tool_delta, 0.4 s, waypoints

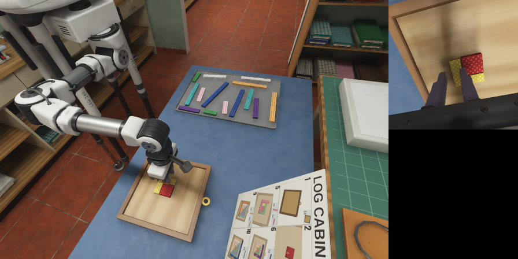R -136 581 291, -2 100 1, -29 0 -96, 24. Base. Camera 638, -7 77 64, 100 9 0

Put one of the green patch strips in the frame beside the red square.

R523343472500501504504
